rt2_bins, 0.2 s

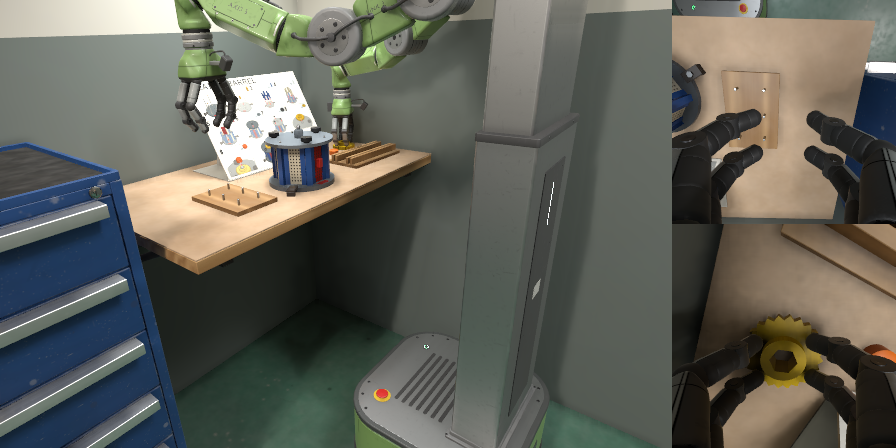R 605 -316 826, 0 0 -100, -40 91 0, 37, tips 18 -26 147, 18 27 147, -18 27 147, -18 -27 146. L 441 344 1013, 0 0 -100, 1 100 0, 39, tips 18 27 146, 18 -28 146, -18 -28 147, -18 28 147. Base. Camera -370 907 1179, 59 -70 -40, -78 -63 -4

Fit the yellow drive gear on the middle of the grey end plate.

0 128 128 128 128 128 128 199 128 130 127 128 126 128 128 126 128 128 129 128 128 128 128 128 128 128 176 128 128 128 128 128 128 128 128 128 128 128 128 128 128 128
